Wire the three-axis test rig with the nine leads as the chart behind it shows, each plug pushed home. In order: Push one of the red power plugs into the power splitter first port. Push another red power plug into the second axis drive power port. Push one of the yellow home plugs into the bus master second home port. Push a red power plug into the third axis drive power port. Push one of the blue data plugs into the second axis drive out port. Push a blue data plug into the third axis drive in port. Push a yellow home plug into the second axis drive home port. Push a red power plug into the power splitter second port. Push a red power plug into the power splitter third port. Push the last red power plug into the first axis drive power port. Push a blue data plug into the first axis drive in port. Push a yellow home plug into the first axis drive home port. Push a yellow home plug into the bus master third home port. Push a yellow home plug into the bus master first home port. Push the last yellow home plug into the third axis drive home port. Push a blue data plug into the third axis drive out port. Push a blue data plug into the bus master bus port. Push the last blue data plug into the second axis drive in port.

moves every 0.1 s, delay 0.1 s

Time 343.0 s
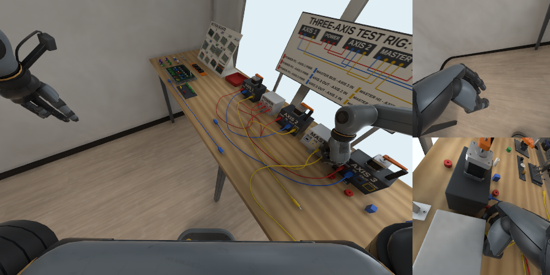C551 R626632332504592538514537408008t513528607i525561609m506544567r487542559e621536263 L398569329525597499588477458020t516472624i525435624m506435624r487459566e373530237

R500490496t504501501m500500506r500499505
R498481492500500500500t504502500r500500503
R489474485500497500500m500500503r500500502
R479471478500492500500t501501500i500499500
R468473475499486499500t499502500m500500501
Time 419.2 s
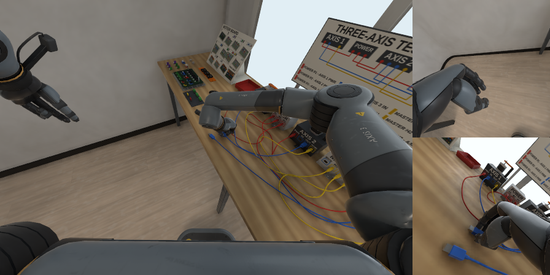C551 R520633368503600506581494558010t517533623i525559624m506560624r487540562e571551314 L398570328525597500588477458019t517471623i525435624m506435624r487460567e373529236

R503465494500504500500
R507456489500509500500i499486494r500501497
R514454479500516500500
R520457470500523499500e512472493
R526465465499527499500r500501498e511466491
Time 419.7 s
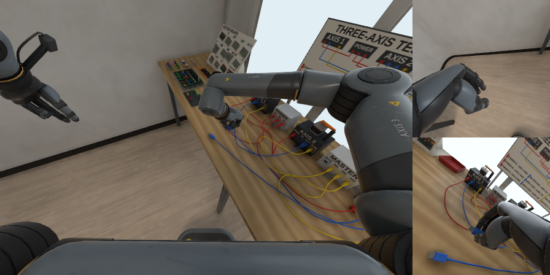C551 R526612359504600506592494539010t517533623i525559624m506560624r487541558e577539312 L398570328525597500588477458019t517471623i525435624m506435624r487460567e373529236

R530475464499529499500e510465489
R533485465499530499500e512469487
R535491467499530500500e514472485
R537495468499530500500e515473483
R538496467499530500500e516476481
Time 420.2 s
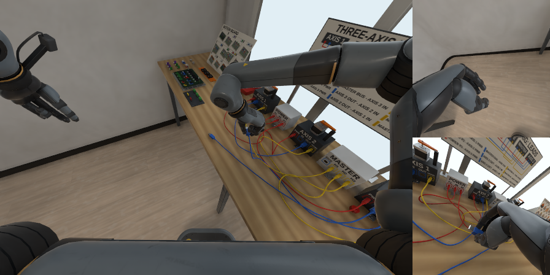C551 R543604341506600504599495486010t517533623i525559624m506560624r487542556e584523304 L398570328525597500588477458019t517471623i525435624m506435624r487460567e373529236

R537496467499530499500e522486480
R537497467499530499500e529496478
R538498467499529500500
R539500467499529500500
R542508470499529500500
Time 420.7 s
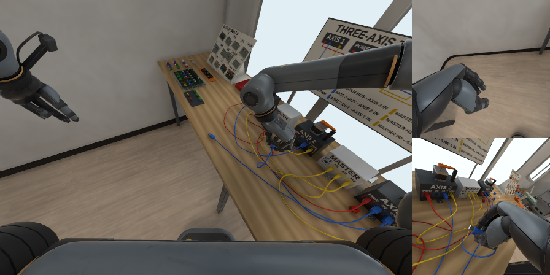C551 R563603324506600500578495438010t517533623i525559624m506560624r487542556e600520291 L398570328525597500588477458019t517471623i525435624m506435624r487460567e373529236

R546518473499529500500
R548528478499526500500
R547534483499522499500
R540532487499518499500
R531526490500514500500
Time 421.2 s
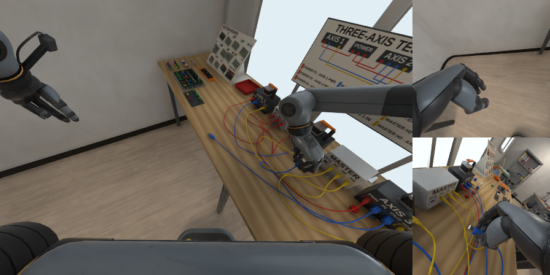C551 R587617313506600496543494410010t517533623i525559624m506560624r487542556e613527277 L398570328525597500588477458019t517471623i525435624m506435624r487460567e373529236

R521517494500509500500t504527489r500501500
R512510497500505499500
R505504498
R502501499
hold
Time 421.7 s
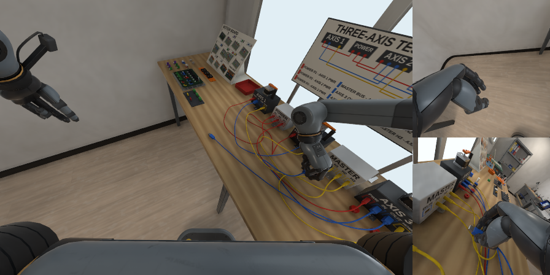C551 R593622311506600495535494406010t517533623i525559624m506560624r486543556e615529274 L398570328525597500588477458019t517471623i525435624m506435624r487460567e373529236

hold
hold
R513503506500498500500
R527507512501496500500
R534510515501496500500
R535511516500498500500
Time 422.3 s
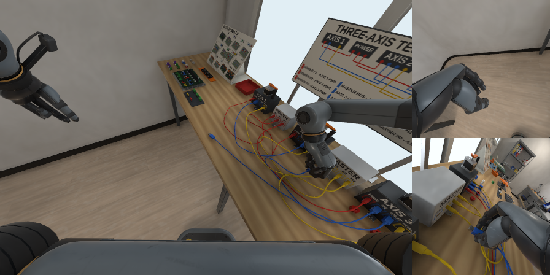C551 R603625315506600497538495408010t517533623i525559624m506560624r486543556e615530274 L398570328525597500588477458019t517471623i525435624m506435624r487460567e373529236

R532508515
R527504513
R519501509
R512500505
R508500503
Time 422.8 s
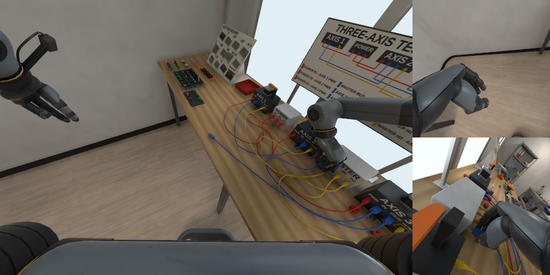C551 R615627321506600496539494408010t517533623i525559624m506560624r486543556e615533276 L398570328525597500588477458019t517471623i525435624m506435624r487460567e373529236

R506501502
R504502502
R503503502
R504502502
R505500502
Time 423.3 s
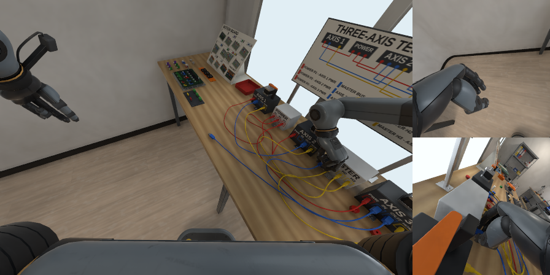C551 R618628322506600496539494408010t517533623i525559624m506560624r486543556e615533277 L398570328525597500588477458019t517471623i525435624m506435624r487460567e373529236

hold
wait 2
R503500501501500499500t506534484i499482493m500483492
R504500502501500498500t506536483i498481492m500483491
R505500502502500497500m500482491e498497503
R506501503502500497500
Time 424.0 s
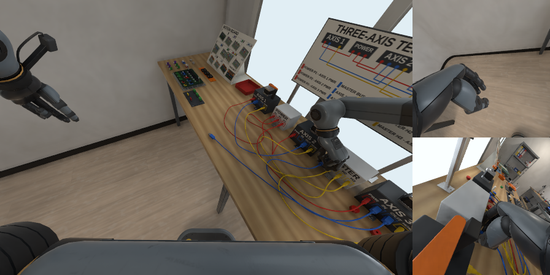C551 R619628322507600497539494408010t516533623i525559624m506559624r486543556e615533277 L398570328525597500588477458019t517471623i525435624m506435624r487460567e374529237

R507501503502500497500
R508501504501500497500
R509501505t508537482
R510502505
R509501504501500499500
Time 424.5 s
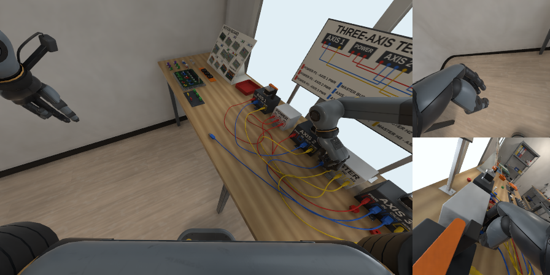C551 R620628323511599498539494408010t515533623i525559624m506559624r486543556e614533278 L398570328525597500588477458019t517471623i525435624m506435624r487460567e374529237

R510502504t507537481i499482492m500483491
R510502505
hold
hold
R507501503t503520493i499491497m500491496
R504501502t501500500i500499500m500499500
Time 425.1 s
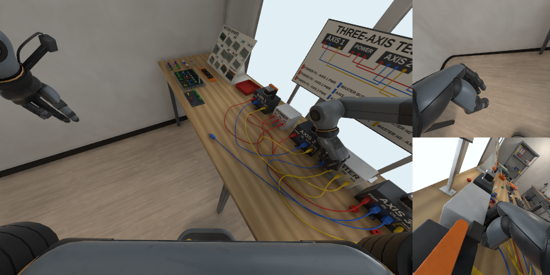C551 R621628324511599498538494408010t514533623i525559624m506560624r486543556e615533279 L398570329525597500588477458019t517471623i525435624m506435624r487460567e374529237

R503500501t500499500i500501500m500501500
R501500500t500499500i500502500m500501500
Rt500499500i500503500m500502500
Rt500498500i500503500m500503500
Ri500504500m500504500
